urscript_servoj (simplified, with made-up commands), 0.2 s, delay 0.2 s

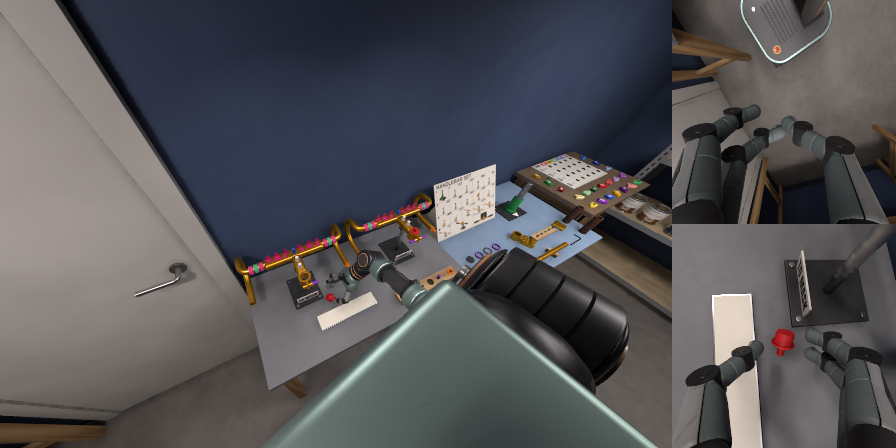R joints -2 21 74 56 -63 -6, 438 -289 861, 26 47 -84, 95 -27 15, 45, tips 0 -32 145, 12 31 147, -12 31 147. L joints -42 14 128 12 -87 -27, 193 268 943, -2 -2 -100, -81 58 0, 8, tips 0 6 144, 12 -33 146, -12 -5 145. Torso joints 932. Base. Head -38 47. Camera 114 -49 1693, 54 -42 -73, -61 -79 0
right: servoj([-0.0431, 0.3750, 1.2831, 0.9837, -1.0968, -0.1110])
right: rq_move(163)
right: set_thumb([0.000, -0.032, 0.145])
right: set_index([0.012, 0.031, 0.147])
right: set_middle([-0.012, 0.031, 0.147])
left: servoj([-0.7264, 0.2421, 2.2418, 0.2035, -1.5144, -0.4728])
left: rq_move(239)
left: set_thumb([0.000, 0.006, 0.144])
left: set_index([0.012, -0.033, 0.146])
left: set_middle([-0.012, -0.005, 0.145])
set_torso([0.932])
set_base([0.000, 0.000, 0.0000])
set_head([-0.6576, 0.8216])

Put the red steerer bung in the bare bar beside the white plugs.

right: servoj([-0.0156, 0.3359, 1.2224, 0.9556, -1.0651, -0.1252])
left: servoj([-0.7259, 0.2432, 2.2415, 0.2045, -1.5144, -0.4723])
left: rq_move(241)
left: set_thumb([0.000, 0.005, 0.144])
left: set_middle([-0.012, -0.004, 0.145])
set_base([0.000, 0.000, -0.0001])
